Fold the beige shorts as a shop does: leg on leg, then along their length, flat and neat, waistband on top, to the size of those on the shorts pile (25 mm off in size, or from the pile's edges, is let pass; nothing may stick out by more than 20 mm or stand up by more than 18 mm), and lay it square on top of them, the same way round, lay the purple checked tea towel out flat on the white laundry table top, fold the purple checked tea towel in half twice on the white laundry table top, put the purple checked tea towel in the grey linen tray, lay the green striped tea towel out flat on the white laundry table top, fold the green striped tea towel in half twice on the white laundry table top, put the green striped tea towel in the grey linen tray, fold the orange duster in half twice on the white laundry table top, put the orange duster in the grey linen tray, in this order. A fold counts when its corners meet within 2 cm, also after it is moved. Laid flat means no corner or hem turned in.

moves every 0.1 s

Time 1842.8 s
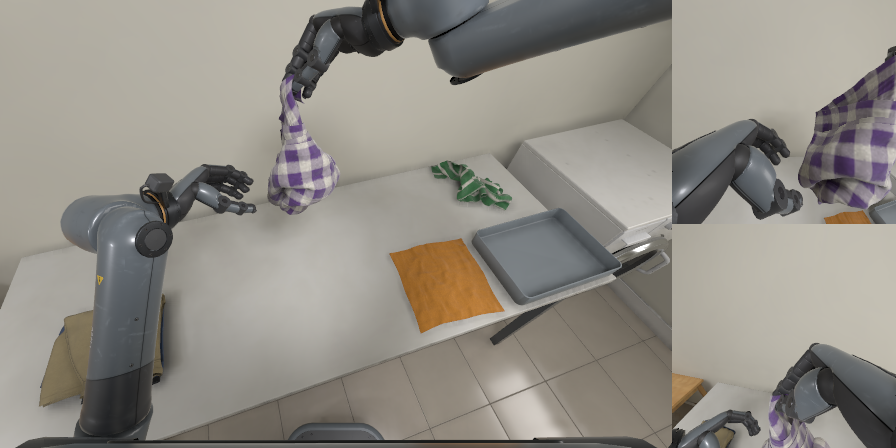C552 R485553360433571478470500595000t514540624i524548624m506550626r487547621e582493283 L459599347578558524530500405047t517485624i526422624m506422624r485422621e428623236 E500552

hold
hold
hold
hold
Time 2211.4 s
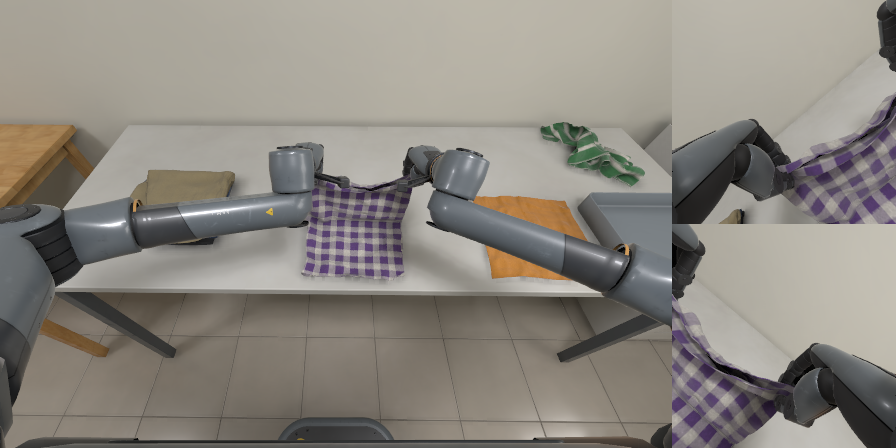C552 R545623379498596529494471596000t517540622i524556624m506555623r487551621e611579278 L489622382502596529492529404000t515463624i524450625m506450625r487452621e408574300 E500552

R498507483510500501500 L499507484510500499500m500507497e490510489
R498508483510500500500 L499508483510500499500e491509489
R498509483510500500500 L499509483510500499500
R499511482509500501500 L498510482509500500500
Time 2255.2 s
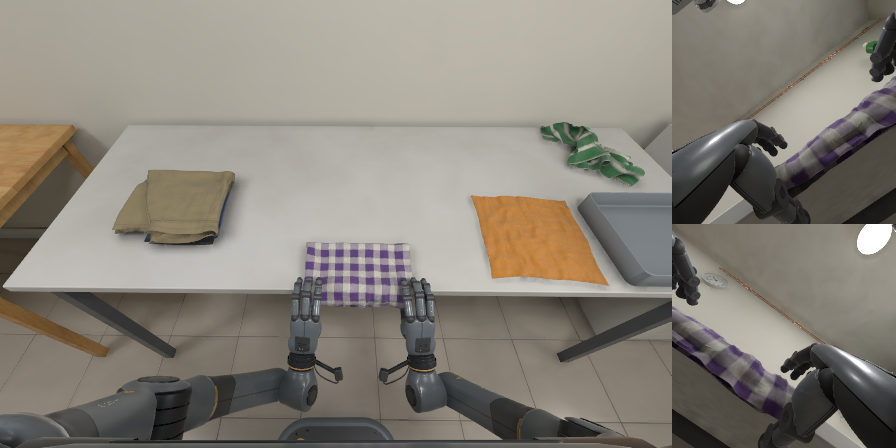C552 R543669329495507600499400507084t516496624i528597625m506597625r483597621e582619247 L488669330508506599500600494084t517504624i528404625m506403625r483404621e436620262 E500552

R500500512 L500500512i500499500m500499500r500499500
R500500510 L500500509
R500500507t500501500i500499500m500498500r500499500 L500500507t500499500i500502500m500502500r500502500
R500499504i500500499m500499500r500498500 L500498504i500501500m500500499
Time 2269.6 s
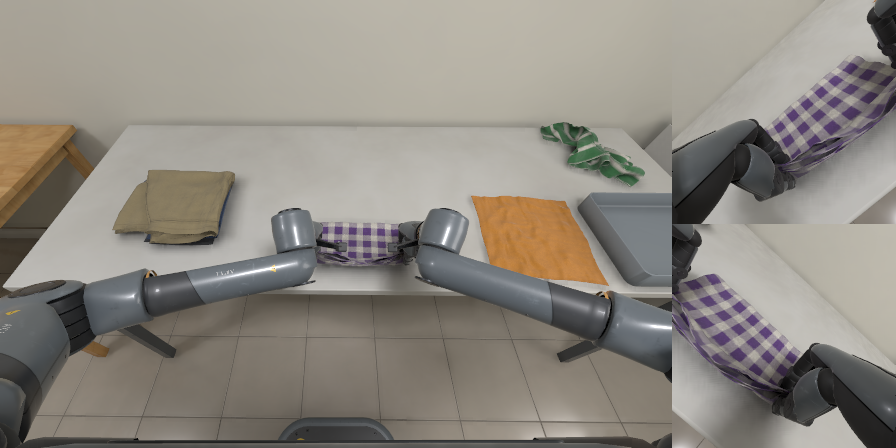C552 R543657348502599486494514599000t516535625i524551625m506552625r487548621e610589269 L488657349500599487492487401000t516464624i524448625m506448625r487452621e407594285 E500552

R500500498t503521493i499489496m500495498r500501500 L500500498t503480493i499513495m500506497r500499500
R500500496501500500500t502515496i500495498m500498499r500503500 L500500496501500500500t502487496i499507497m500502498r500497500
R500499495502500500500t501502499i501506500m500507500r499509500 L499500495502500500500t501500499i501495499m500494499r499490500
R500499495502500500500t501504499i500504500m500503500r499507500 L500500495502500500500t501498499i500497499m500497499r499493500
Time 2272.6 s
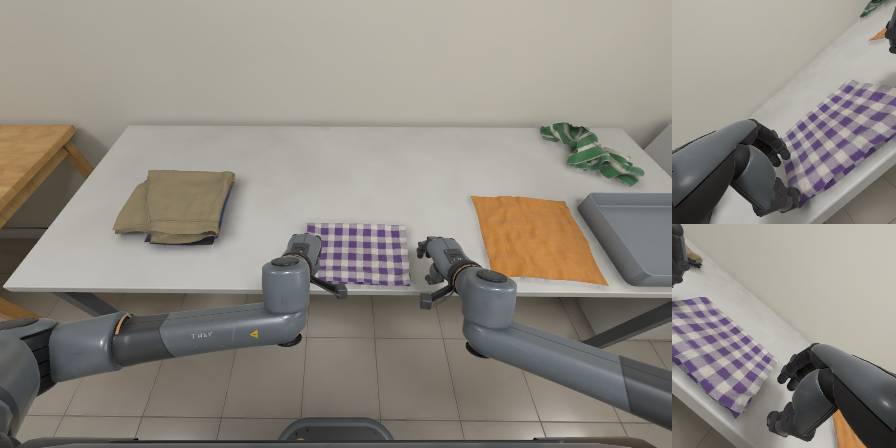C552 R554649336497596528494472596039t517519623i526574625m506575625r485574621e621583242 L488648337501598518492518402039t517481624i526426624m506425624r485426621e399598274 E500552

R513502488514499501500t500503500i500497500m500497500r500498500 L501496494504500500500t500499500m500502500r500502500e498500498
R513502488514499501500i500498500m500498500r500497500 L501496494504500499500i500501500m500501500r500503500e497499498
R512503489514499502500t500508498i500495499m500496499e495505469 L500496494504500499500t500493499i500503500m500502500
R511503489514499502500t500503500i500496500m500496500r500497500e494505472 L500497495504500500500t500496500i500504500m500504500r500503500
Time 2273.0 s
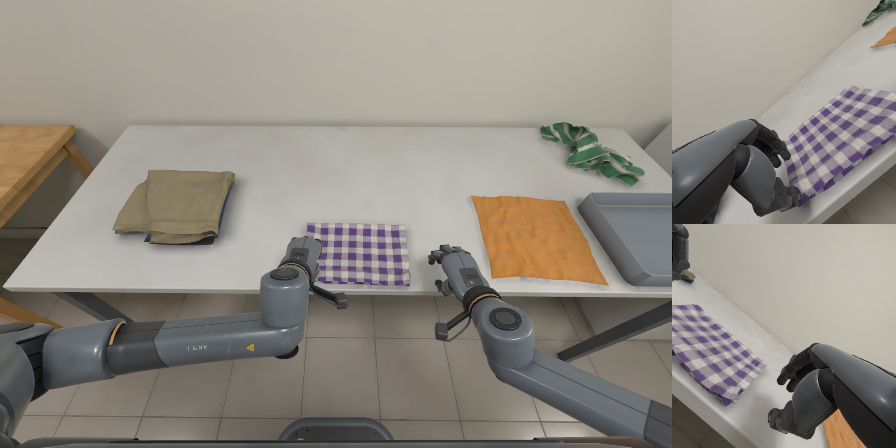C552 R559649332495588548493452588032t517523623i526572624m506572624r485571621e620585228 L488646335502597524492524403036t517479623i526427624m506426624r485430621e398598272 E500552

R511504489514499501500t500502500i500499500m500499500e494504477 L501498495504500500500t500496500m500505500
R511505488514499501500t500505500i500497500m500498500r500497500 L501498495504500500500t500498500i500504500m500505500r500503500
R509505488514499502500t500501500i500498500m500497500 L501498495504500500500t500497500i500504500m500504500
R508505489514499502500t500502500m500498500r500497500 L501499496504500500500t500499500i500500501m500501500r500503500
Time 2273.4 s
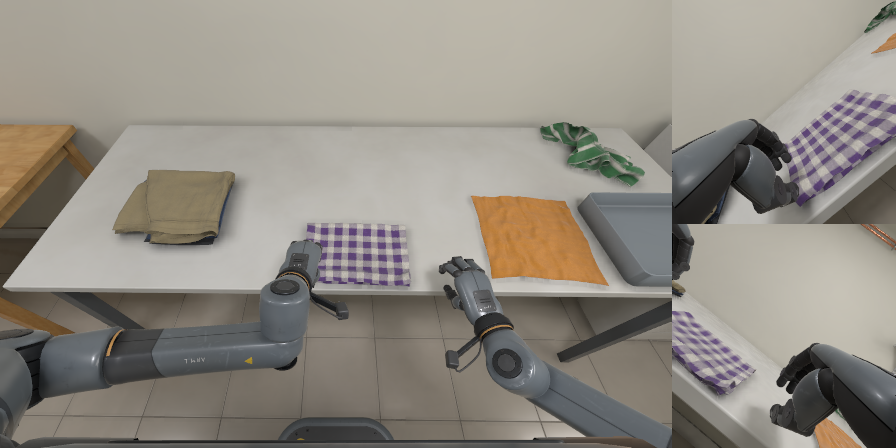C552 R564651327493575565493434575023t517528623i525568624m506569624r486568621e618585220 L488645333502595530492530405026t517474623i525432624m506432624r486433621e398599271 E500552

R506504489514498501500t500499501 L501499496503500500500t500493499i500503500m500502500
R505504489514498501500t500498500i500501500r500497500 L501499497503500499500t500497500i500503500m500504500r500503500
R504505490513499502500t500504500i500498500m500498500 L501499497504500499500t500497500i500505500
R503505491511499502500t500501500i500499500r500498500 L500500497503500500500i500502500m500501500r500502500
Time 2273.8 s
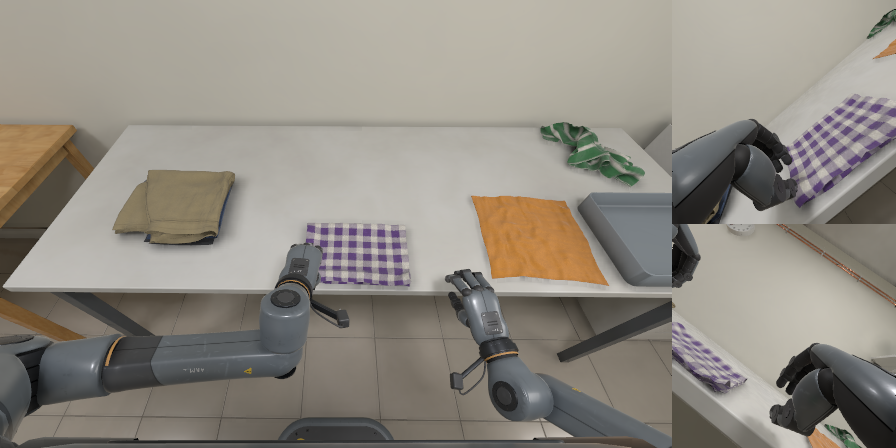C552 R566652323490560580493420559024t517527623i525567624m506568624r486565621e618586221 L489645332503594535493535407018t517470623i525435625m506436624r486436621e398599269 E500552

R501504492508499501500t500503500i500496500m500496500 L500501498502500500500t500501500i500501500m500501500
R500502495505500500500i500499500m500499500 L500501499502500500500t500498500i500502500m500501500
R500501498502500500500t501508498i500496499m500498499 L500500500t501493498i500505498m500503499
Rt500499500i500501500m500500501 Lt500500501i500501500m500501500
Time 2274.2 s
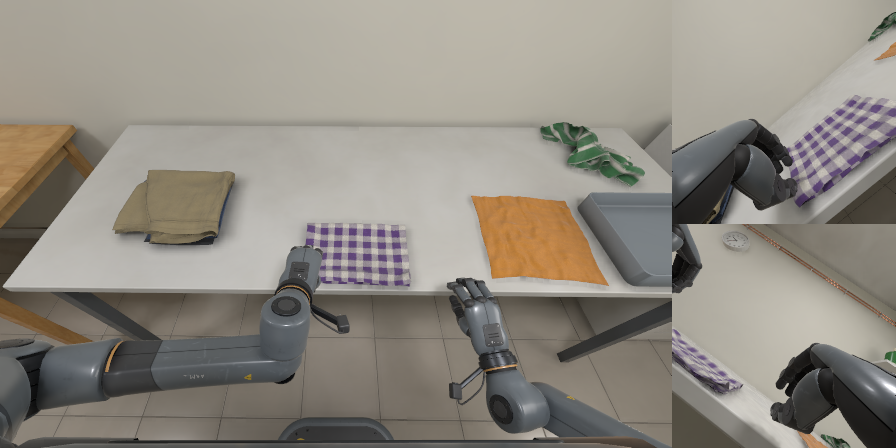C552 R566653321489553584494415552018t517530623i525565624m506565624r486564621e616589221 L489645331503593537492538408017t517470623i525437625m506437624r486437621e398600268 E500552

Rt500504499i500498500m500498500 Lt500496499i500503499m500502499
Rt499497501i500501501m500499501 Lt499503501i500498501m500499500
Rt500500501m500499499r500499500 Lr500501500
R496498503498501500500t500498501i500499500m500499500 L501501503t500499500i500499500m500500501
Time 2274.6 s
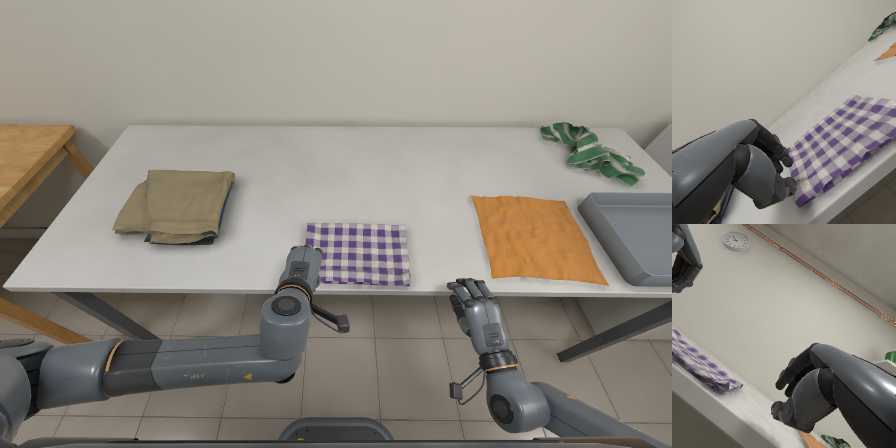C552 R566653321489553584494415553016t517532623i525564625m506563624r486563621e616588221 L489645332503593537492538408014t517469623i525438624m506437624r486437621e398600269 E500552

R491495506496502500500t500501500r500498500 L501502506t500499501i500501501r500502500
R486492510493502499500t501506498i500495499m500497500 L501503509t500498500i500501500m500499500
R482491512490502499500t500502500i500497500m500497500r500497500 L501504511t501494498i500504499m500501499r500503500
R481491514490503499500t500503500i500499500m500499500r500498500 L501505512t500499500i500502500m500501500r500502500
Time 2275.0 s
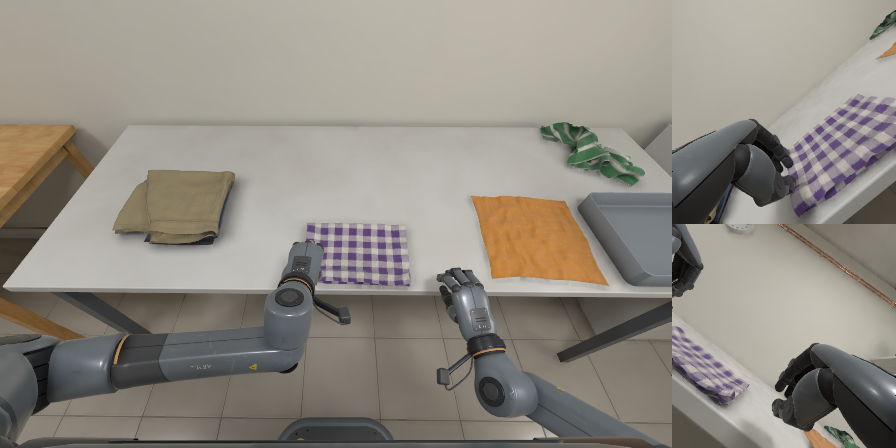C552 R560650325492563577495422563009t517535623i525560624m506561624r486561621e616590220 L489646336503593537492538408009t517464623i525440624m506438624r486439621e399600270 E500552

R481493514490503499500t499498501m500499500r500498500 L501506511t500496499i500503499m500502500r500503500
R482495514490503499500t500499500i500499500r500498500 L501506511t499502501i500500501e503499507
R482496514490502499500t500505498i500496499m500497499r500498500 L502505510m500499500r500502500
R483497515490502499500t500502500i500496500m500497500r500498500 L502506510t500497500i500502500m500501500
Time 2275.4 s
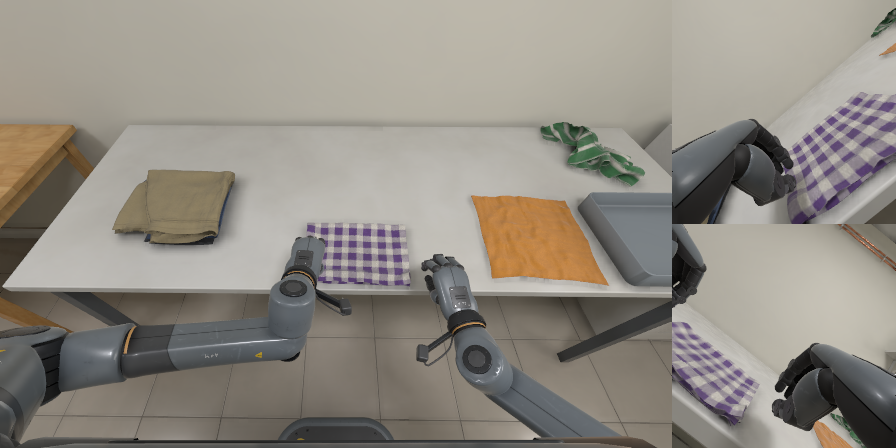C552 R552648332496574567496433574006t517536622i525559624m506559624r486559621e610597218 L490649341503593537492538408009t517465623i525441625m506439624r486442621e401600273 E500552

R483498516490502499500t500503500i500499500m500499500r500498500 L501506509t500500501i500502500r500501500
R483501517490502499500t500497502i500501501m500499501 L501506508t500498501i500502500m500504501r500501500
R482504518490501499500t500502501i500497501m500496501r500496500 L502506508t500497500i500504500m500504500r500504500
R483507518490500499500t500503500m500495500r500495500 L502506508t500495500i500505500m500505500r500505500
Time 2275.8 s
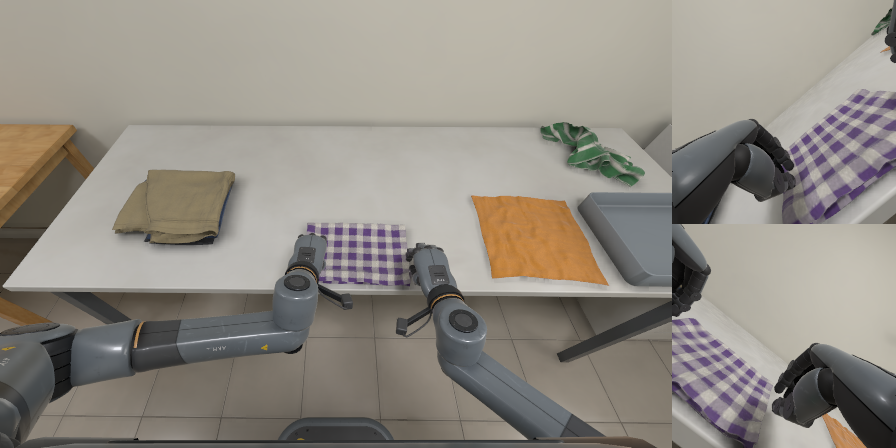C552 R545649338498583556498444583006t517535624i525558625m506558625r487557621e603606223 L491651344503593537492538408004t517463624i524443625m506442625r487443621e403601274 E500552

R484509518489501499500t500505500i499494500m500494500r500495500 L502507508t500494500i499505500m500506500
R487510516489501499500t500504499m500498499 L502508507t500496500m500505500r500503500
R491512513490501499500t500505498i500496498m500498499 L502509505t500498499m500501499r500502500
R495513509493500500500t501511496i499492497m500496498 L502511503t501493498i500505498m500502499
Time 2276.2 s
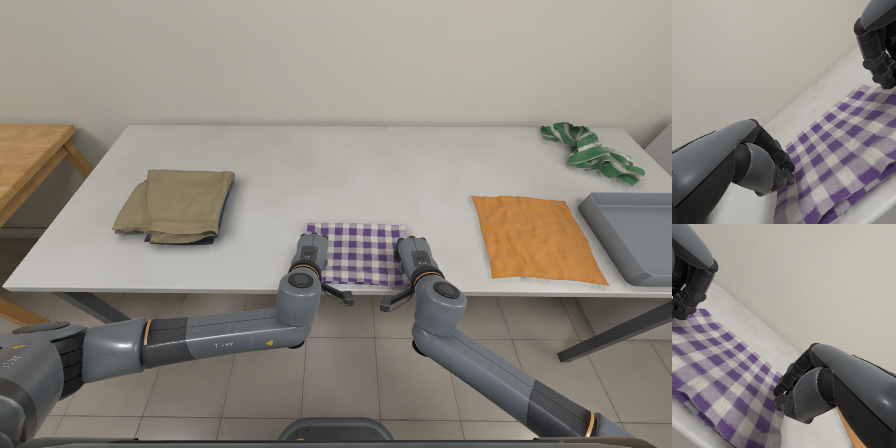C552 R539655345499591541498459591000t517541623i524553625m506552624r487552621e600610235 L492655347503593538493538408000t517459624i524447625m506447624r487448621e405602275 E500552

R497513505496500500500t502517494i499489496m500495498 L502512502t501492497i500506498
R499512503497500500500t501509497i499494498m500497499 L501510501t501495499i500504499m500501500
R500509502t501501500i500498499m500500501 L501507501
R500505501 L500504500t501496499e500498502
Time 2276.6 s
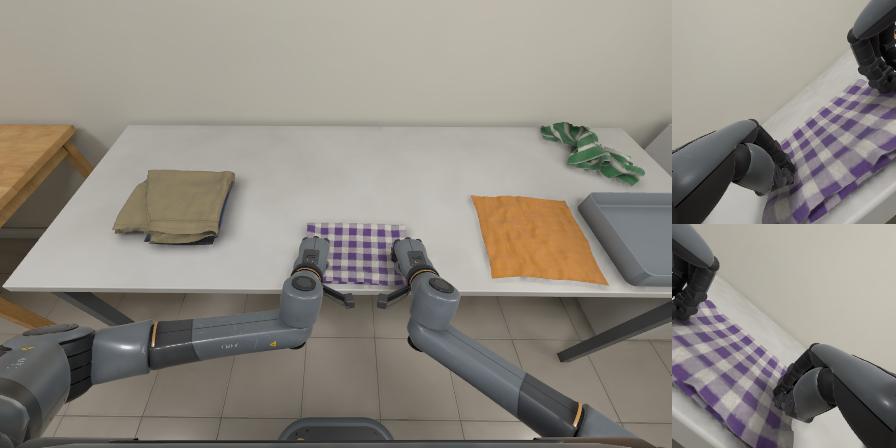C552 R539660346499593538498462593000t516542623i524553625m506552625r487552621e598611238 L492660348503593537493538408000t516458624i524447625m506447624r487449621e407604274 E500552

L500502500t501496499i500503499
Rm500499499
Rt500502499
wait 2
R500501500
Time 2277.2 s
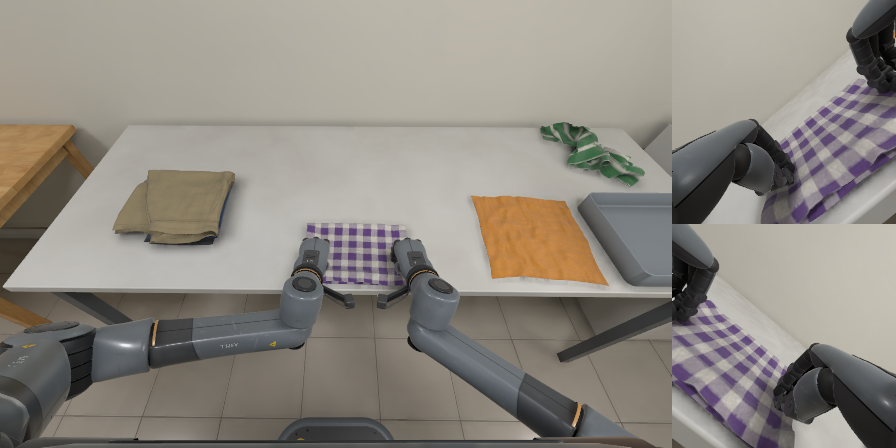C552 R538660347499593538498462593000t516541623i524553624m506551624r487552621e598611238 L492660348503593537493538408000t516458624i524447625m506447624r487449621e407603275 E500552

R500502500
R500502499 L500501500t501497499
R500502499t501502500 L500502500
R500502500 L500502499
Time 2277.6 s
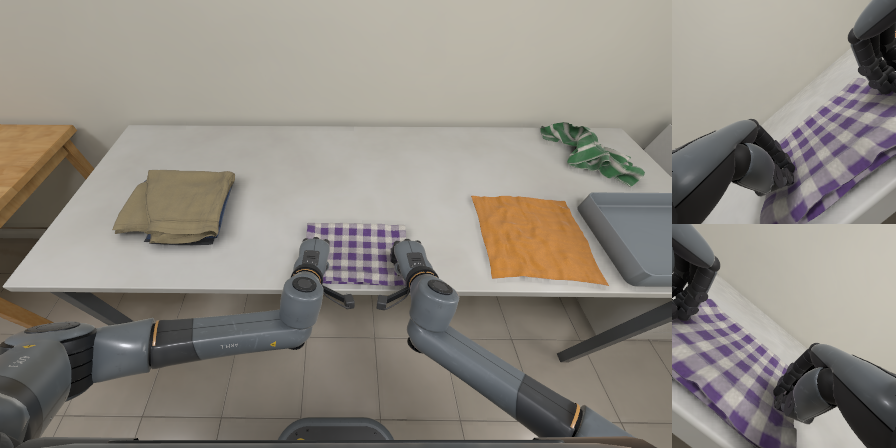C552 R538661346499593538498462593000t516541623i524553624m506551624r487552621e597612238 L492661348503593538493538408000t516458624i524447625m506447624r487449621e407603275 E500552

R500502500
R500502500 L500501500
R500502500t501504499i500497499r500496500 L500502500
Rt502511496i499493498m500498499 L500502500t501494498i500506498m500501500r500504500
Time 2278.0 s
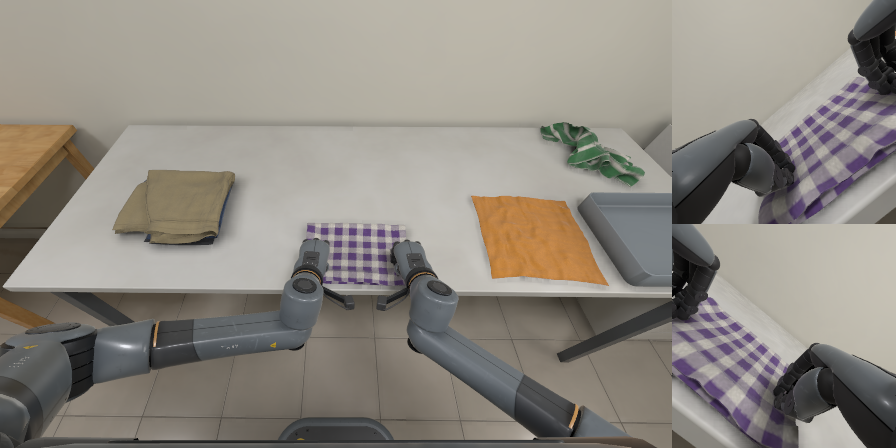C552 R539662346499593538498462593000t517542623i524553625m506551624r487550621e597612238 L492661348503593537493538408000t516458624i524447625m506447624r487449621e407604275 E500552

R500502500t502517493i499489496m500496498 Lt502487496i499509497m500503499
L500501500t503481492i499513495m500505498
R500502500 L500502500
R500502500
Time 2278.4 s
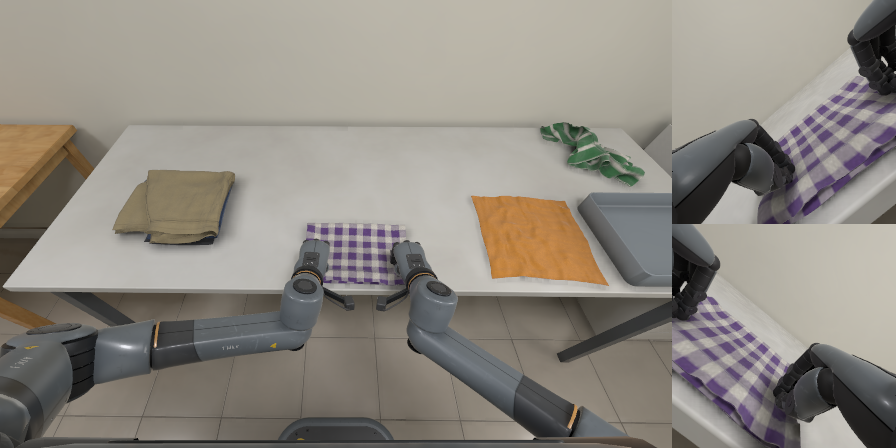C552 R538662347499593538498462593000t516544622i524552625m506551624r487548621e597612238 L492662348503593537493538408000t516456623i524448625m506448624r487452621e408604275 E500552

R500503500 Lt503483493
hold
L500501501
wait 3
R501502499 L499501499
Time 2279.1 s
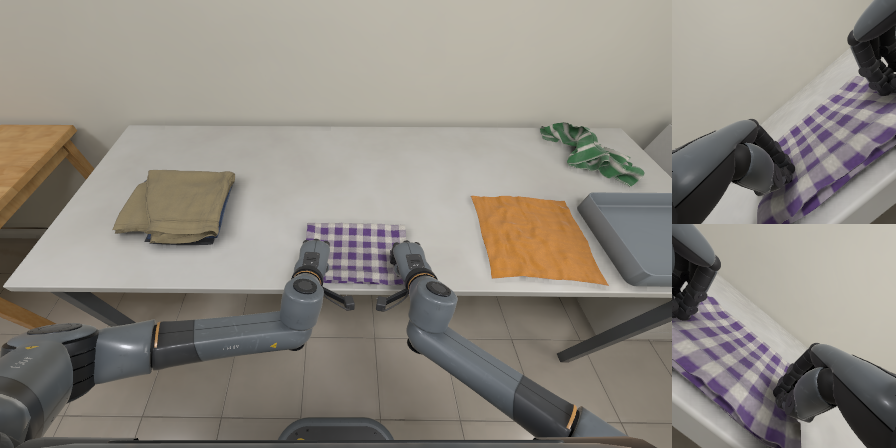C552 R538663347499593538498462592000t516544622i524552625m506551624r487548621e596612238 L492662348503593538493538408000t516456623i524448625m506448624r487452621e408604275 E500552

R501502497 L499501497
R500502494 L500501494
R500502491 L500501492
R500502488m500495498 L500501489
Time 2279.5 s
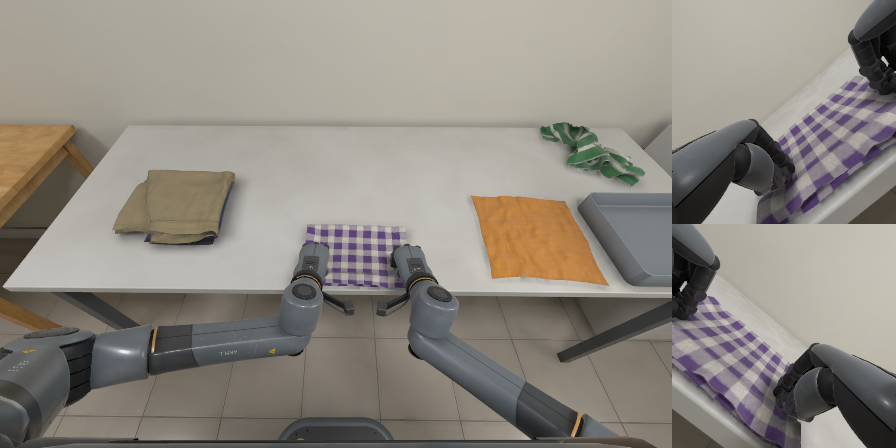C552 R538663344499592538498462592000t516545622i524552625m506551624r487548621e597612236 L492662345503593538493538408000t515455623i524448625m506448624r487452621e407604274 E500552

R500502487 L500501488
R500502487 L500501488
R500502487 L501501488
R500502488 L501502490
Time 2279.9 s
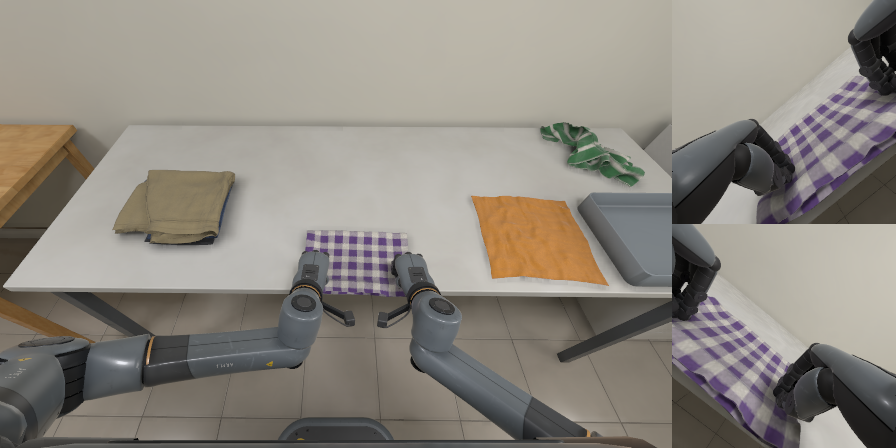C552 R538663338499592538498462592000t516545622i524552625m506551624r487548621e597611231 L492662340503593538493538408000t515455623i524448625m506448624r487452621e406605271 E500552

R501502490 L500501491
R501502493 L500501493
R500502495 L500502495
hold
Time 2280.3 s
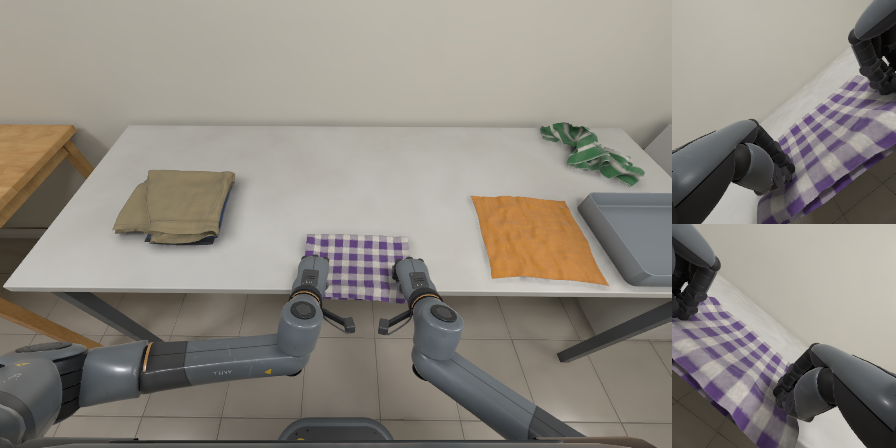C552 R538663335499592538498462592000t516545622i524552625m506551624r487548621e598611228 L492662337503593538493538408000t515455623i524448625m506448624r487452621e405606269 E500552

hold
R500502499
hold
L500501500
R501497498t503510496i499492496m500497498r500501500 L500496499500501499500t503488495i499510496m500503498r500498500
R502489496501499500500t502502499i500497498m500500499r500504500 L500489497501501499500t502496498i500504498m500501499r500497500
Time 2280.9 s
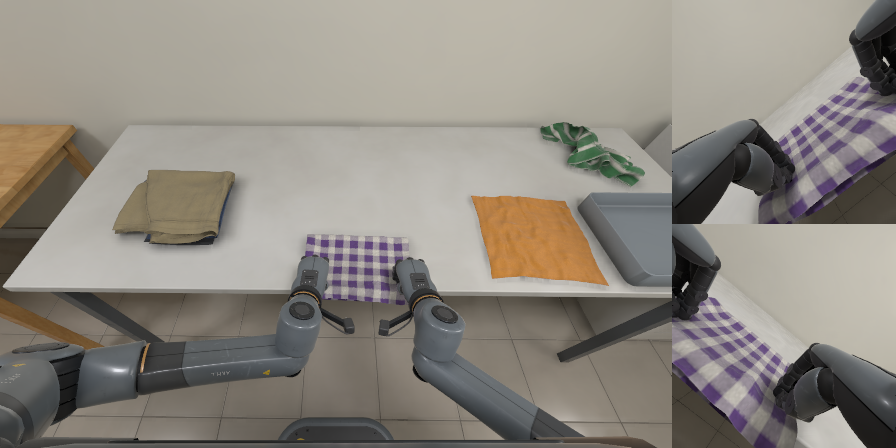C552 R539662334499593538498462593000t516544622i524552625m506551624r487548621e598610228 L492661336504593538492538408000t515456623i524448625m506448624r487452621e405605269 E500552

R503482494503498500500t501491501i501507500m500507500r499512500 L500483495503502500500t501508500i501495499m500494500r499493500
R504478492504497500500t501495501i500502500m500504500r499506500 L501479492504503500500t501504501i500498500m500499501r500495500
R506482489505497500500t500490501i501507500m500508500r499507500 L502483489505504499500t501508501i501493500m500494501r499492500
R508489488507498501500t500496501i500502500m500503501e508489481 L503490487507506498500t501504501i500497500m500498500r500496500e491494497
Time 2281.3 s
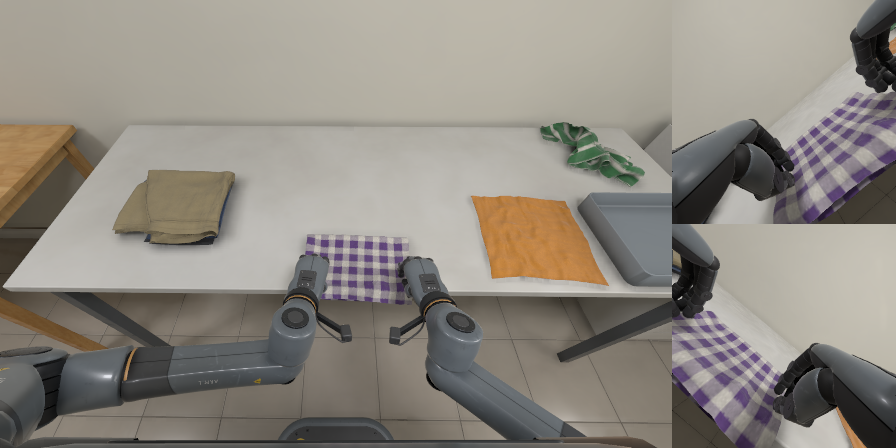C552 R541653331497590544494456589005t517536623i524558624m506558624r487557621e602606223 L493653332507590544488544411002t517462624i524444625m506444625r487444621e401603267 E500552

R510494486508498501500t500491500i501508500m500508500r499508500 L505494486508507498500t500508500i501493500m500492500r499492500
R510496484508498501500t500497500i500502500m500502500r500503500 L505495485508507498500t500502500i500497500m500498500r500498500
R511496483508498501500t500493500i501507500m500507500r499507500 L506496483508507498500t500505500i500495500m500495500r499494500
R512497482508498501500t500498500i500502500m500502500r500502500 L507497482508507498500t500501500i500499500m500499500r500499500
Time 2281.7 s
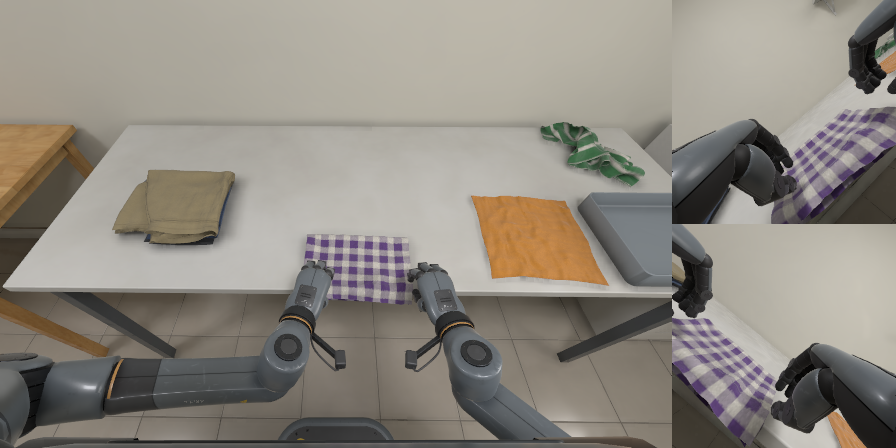C552 R546651324495583555492445583017t517530623i525563624m506564624r486563621e603601212 L495651326514583553480555419012t517467624i525439625m506439625r486439621e398602265 E500552

R511499483508498501500t500493500i501507500m500507500r499507500e506484483 L508499483508507498500t500507500i501494500m500494500r499493500
R510500484508498501500t500498500i500502500m500501500r500502500 L508499484508507498500t500501500i500499500m500499500r500499500
R509501486508498501500t500493500i501507500m500506500r499507500 L508500486508507498500t500506500i501494500m500494500r499494500
R507501487509498501500t500498500i500502500m500502500r500502500 L508501488508507497500t500501500i500499500m500499500r500499500
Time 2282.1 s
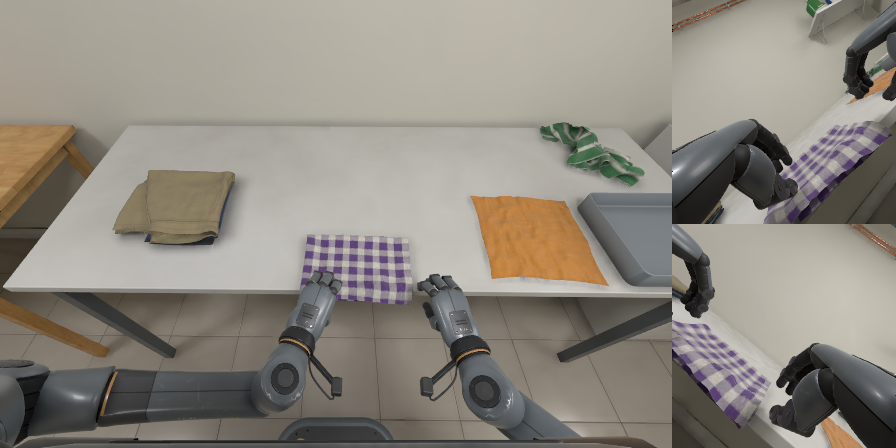C552 R549651318493577563491436577024t517526623i525568624m506567624r486568621e607594207 L499650320522576561475564428019t517471624i525435625m506436625r486435621e397602263 E500552

R506502488510498502500t500493500i501507500m500507500r499507500 L508503489508507496500t500506500i501494500m500494500r499494500
R505504489510498502500t500498500i500501500m500502500r500501500 L508504490509508495500t500501500i500499500m500499500r500499500
R505506490510498502500t500493500i501506500m500506500r499506500 L509507490509508495500t500506500i501495500m500494500r499494500
R505509490510499502500t500498500i500501500m500501500r500501500 L509509491509508495500t500501500i500499500m500499500r500499500
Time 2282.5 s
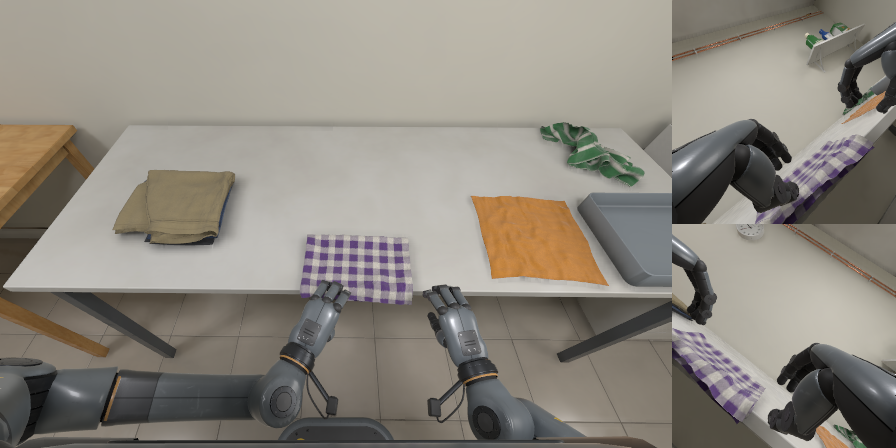C552 R552652313488564576490424564037t517520623i526574625m506574624r485574621e612590210 L503652315535564568472576442029t517476624i526430625m506430625r485430621e398603264 E500552

R505511490510499502500t500493500i501507500m500507500r499507500 L510511491509508495500t500506500i501494500m500494500r499494500
R504512491510498502500t500499500i500501500m500501500r500501500 L510512491509508495500t500501500i500499500m500500499r500500501
R503512492510498502500t500493500i501506500m500507500r499506500 L510512493509508495500t500506500i501495500m500495500r500495500
R503513493510498501500t500499500i500501500m500501500r500501500 L510513494509508495500t500501500i500500499m500499500r500499500
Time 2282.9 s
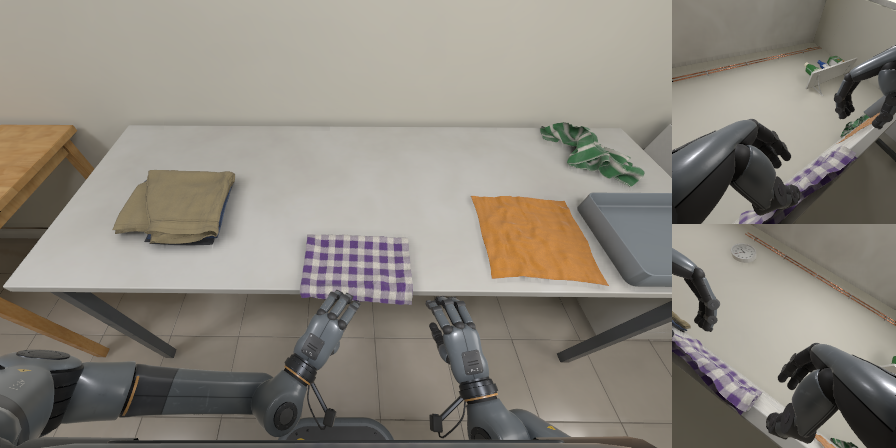C552 R553657309485551585491414550046t517515623i526578625m506579624r485578621e611593213 L508657311548551571472586457036t517480624i526426625m506427624r485426621e403605267 E500552

R502513495510498501500t500493500i501506500m500506500r499507500 L510512496508508495500t500506500i501494500m500494501r499494500
R502513497510498502500t500499500i500501500m500501500r500501500 L511512497508508495500t500501500i500499500m500499500r500499500
R501513499511499503500t500494500i501506500m500506500r499506500 L512511500508507494500t500506500i501494500m500494500r499494500
R500513502512499503500t500499500i500501500m500501500r500501500 L512511502508506494500t500501500i500499500m500499500r500500499
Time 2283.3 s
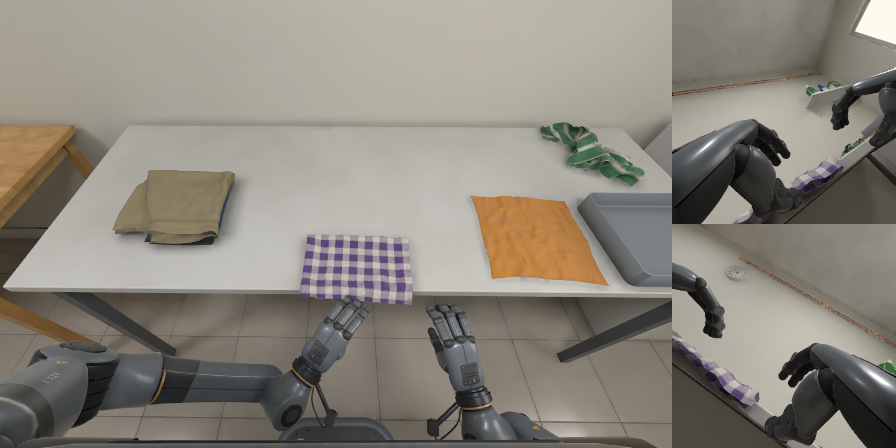C552 R554662308481535592493407535055t517511623i527582625m506583624r484583621e606600217 L514662311560537571477593472045t516484624i526422625m506422625r485422621e411609270 E500552

R499514504512498502500t500494500i501506500m500506500r499506500e486521520 L512511505507505494500t500506500i501494500m500494500r499494500
R499515506512498502500t500499500i500501500m500501500r500501500e486520527 L512511508507505493500t500501500i500499500m500499500r500499500
R499513507511498503500t500494500i501506500m500506500r499506500e485518529 L512509508506504494500t500506500i501494500m500494500r499494500
R498512507509498503500t500499500i500501500m500501500r500501500e486515535 L511508508505504495500t500501500i500499500m500499500r500499500
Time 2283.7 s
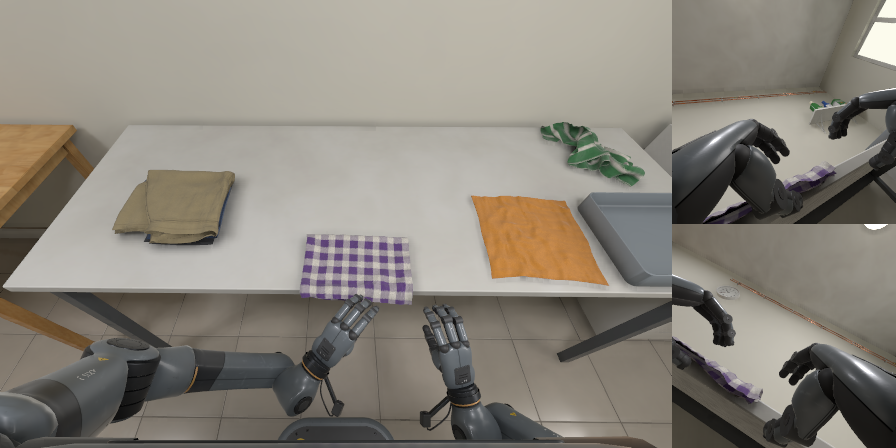C552 R553667310477518596496402517063t516507623i527587625m506587624r484587621e600609228 L519665313568523570484597483053t516487624i527418625m506418625r484418621e423613272 E500552

R497510506507499502500t500494500i501506500m500506500r499506500e490510535 L509507507504503496500t500507500i501494500m500494500r499494500
R498507505505500501500t500490500i501509500m500509500r499509500e492506529 L506505505503502498500t500510500i501491500m500491500r499491500
R500504503503500500500e496503517 L503503503502501499500
Re499500506
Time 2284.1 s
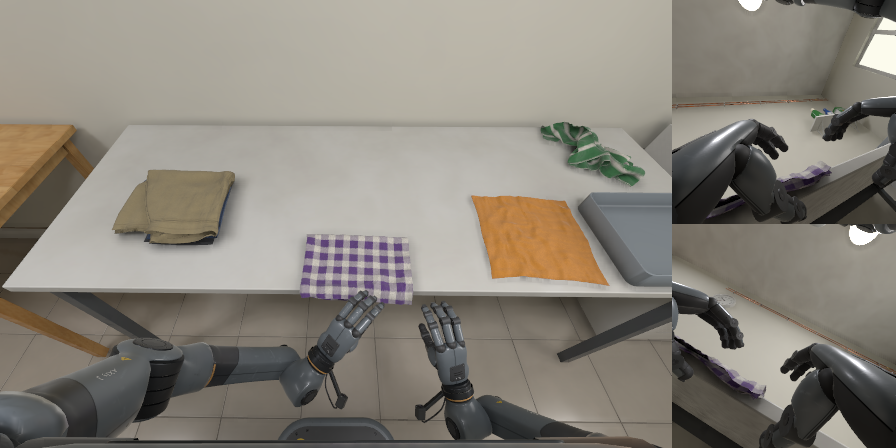C552 R552670312475511596497401510081t516498623i528596625m506596625r483596621e596612240 L521667315571518568487598488071t516497624i528409625m506409625r483409621e431615273 E500552

hold
hold
R500500500 L501500501
L502499503r500501500
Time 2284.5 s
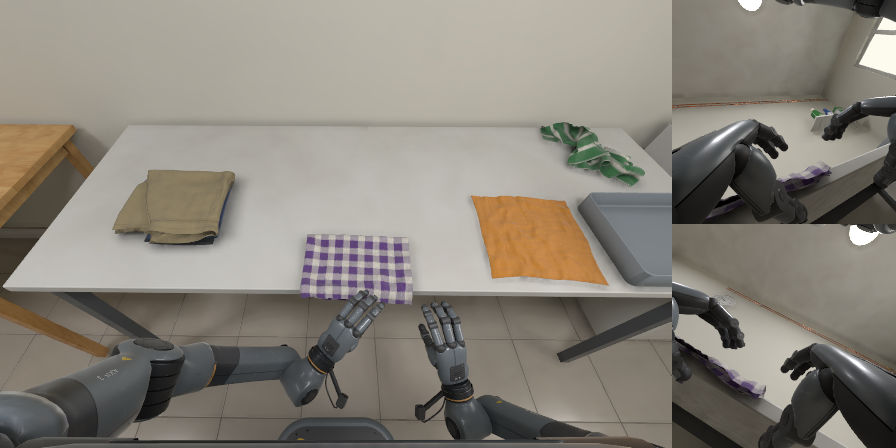C552 R552670312476511596497401510083t516496623i528596625m506596624r483597621e596612240 L522667316571518568487598488073t516498624i528409625m506409625r483409621e431615273 E500552

L504499504t501496500i500503500m500501500
L505499504t501499500i500501500
L505499505t501498500i500502500
L505499506m500501500r500501500
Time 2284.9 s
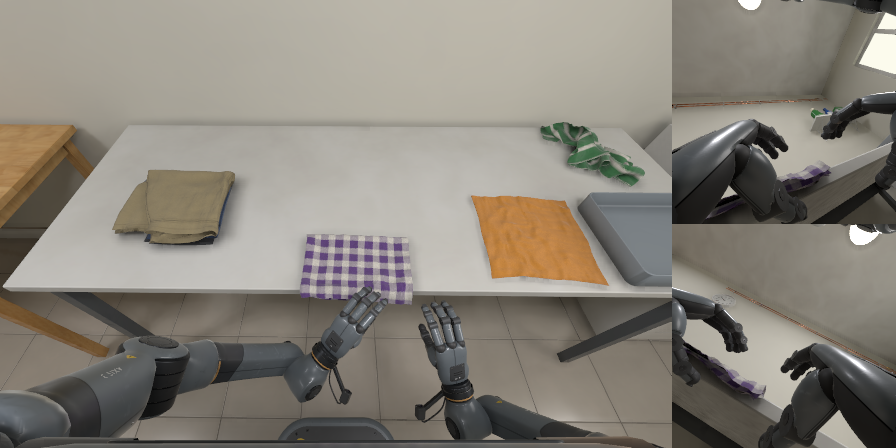C552 R552670312476511596497401511083t516496623i528596625m506596624r483597621e596612240 L524667318571518569487598488070t517496624i527410625m506409625r483409621e433615274 E500552

L505499506
L505499505t500501500
L505499505500499500500t499500500m500501500
L505499505t500501500m500500499r500501500
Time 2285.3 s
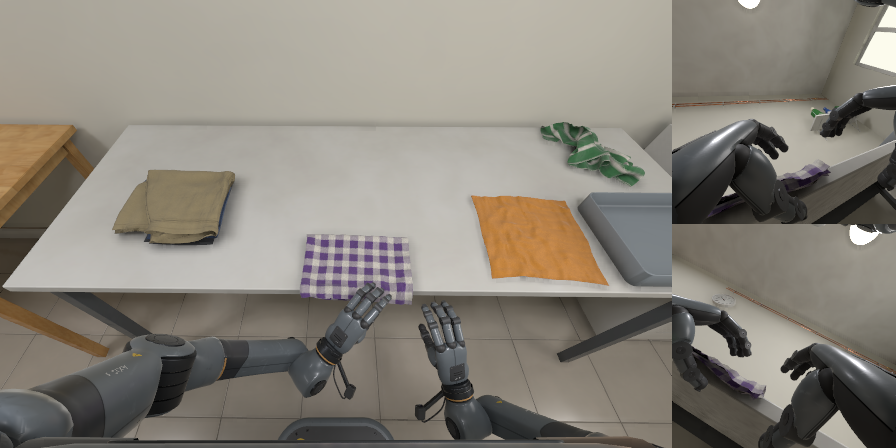C552 R552670312476511596497401511083t516496623i528596625m506596624r483597621e596612240 L526666320570518569487598488069t517496624i527411625m506410625r484410621e435615274 E500552

L505499506t500496500i500503500m500501500
L505499506t500499500i500501500m500502500r500502500
L505499506t500498500i500502500m500501500
L505499506t500494500i500504500m500503500r500502500
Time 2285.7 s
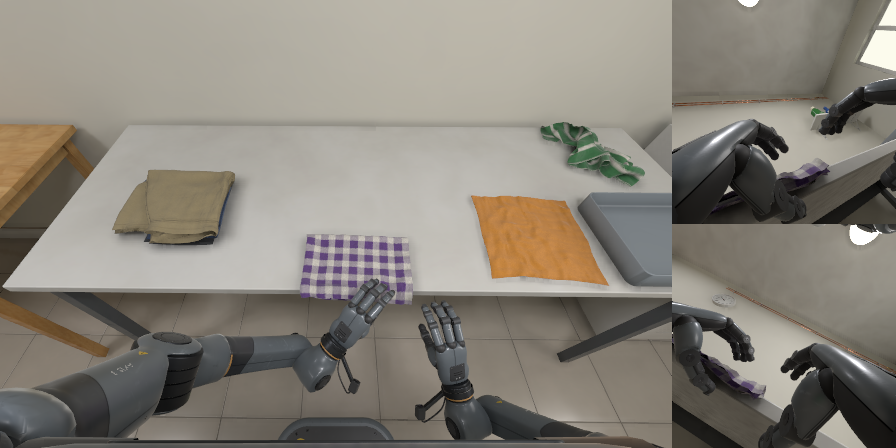C552 R552670312476511596497401511083t516496623i528596625m506596624r483597621e596612240 L529666323570518569487598488066t517494624i527413625m506412624r484412621e438615275 E500552

L505499507t500499500i500501500m500501500
L505499506t500496500i500503500m500502500r500502500
L504499505t500501500i500499500
L502499504t500499500i500503500m500503500r500503500
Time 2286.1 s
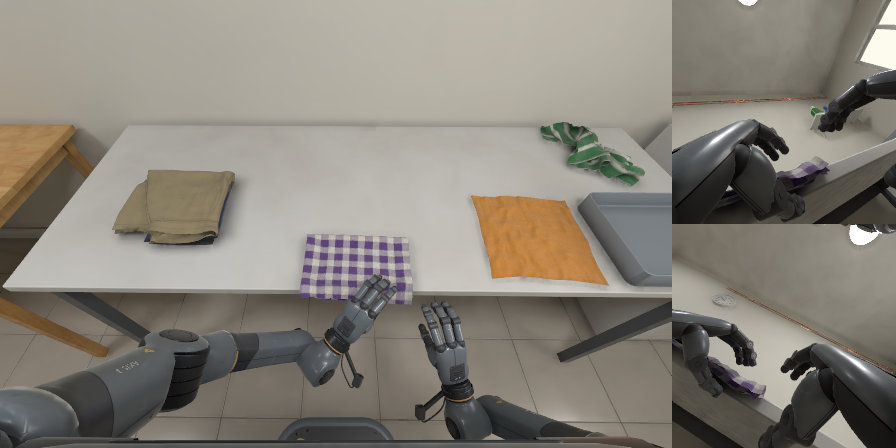C552 R552670312476511596497401511083t516496623i528596625m506596624r483597621e596612240 L530665326570518569487598488060t517491624i527415625m506414624r484414621e440615276 E500552

L501497502t500499500i500502500m500501500r500504500
L500496501t500493500i500505500m500502500r501506500
L499496498t500497500m500504500r500504500
L499496495t500496500i500505500m500505500r500505500
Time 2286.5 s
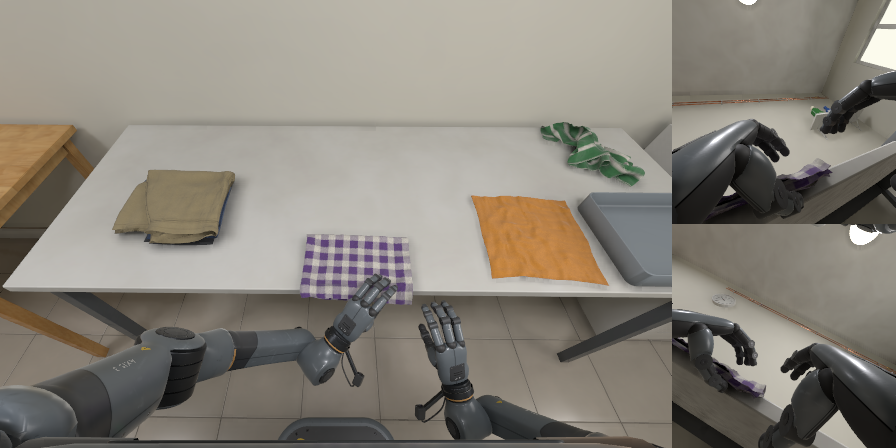C552 R552670312476511596497401511083t516496623i528596625m506596624r483597621e596612240 L530664325570518569487598488052t517487624i527419625m506417625r484419621e439614276 E500552

L500496494t500497500m500505500
L500496494i500504500m500505500r500504500
L499495494t500497500i500503500m500505500r500503500
L499494495m500501500r500505500
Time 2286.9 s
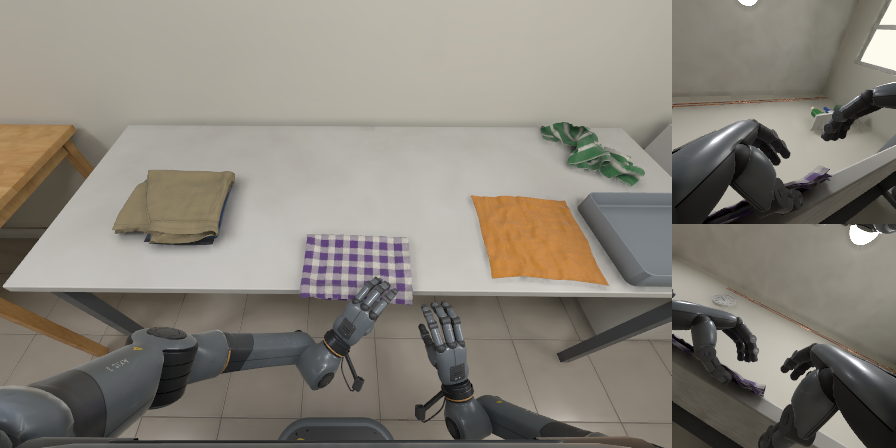C552 R552670312476511596497401511083t516496623i528596625m506596624r483597621e596612240 L530662323570518569487598488044t517484624i526424625m506423625r485423621e436614276 E500552

L500494497t500491499i500505500m500502500r500505500
L500495499t500500499i500501500m500501500r500501500
L500496500t500496500i500503500m500503500r500504500
L500496500t500502500i500499500m500502500r500498500
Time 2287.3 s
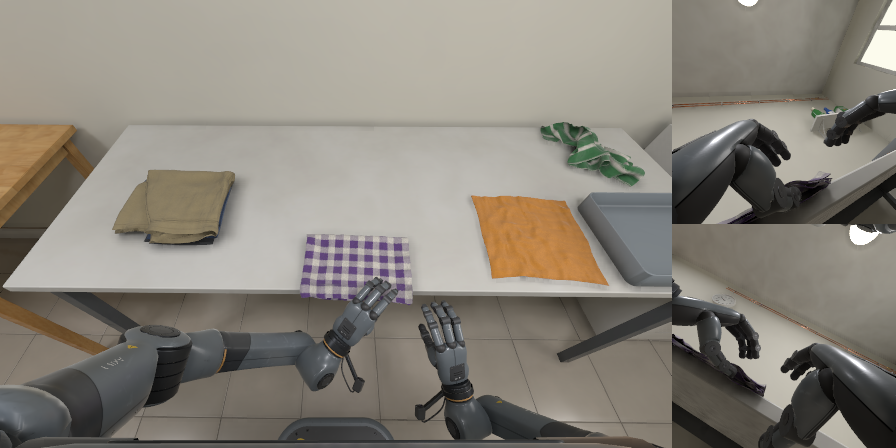C552 R552670312476511596497401511083t516496623i528596625m506596624r483597621e596612240 L530660322570518569487598488038t517481623i526426625m506425625r485428621e434613277 E500552

L500498500m500501500
hold
hold
Lr500502500
L501500501t500496500i500503500m500501500r501506500
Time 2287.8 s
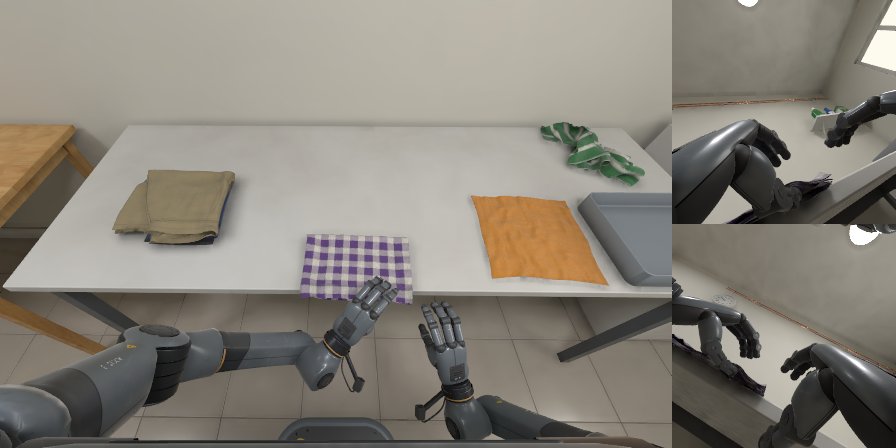C552 R552670312476511596497401511083t516496623i528596625m506596624r483597621e596612240 L530659322570518569487598488040t517481623i526425625m506425624r485425621e433613277 E500552

L501501502t500498500i500502500m500502500r500502500
L501501502t500495500i500505500m500505500r500505500
L500501502t500496500i500505500m500505500
L500502501i500505500m500505500r500505500
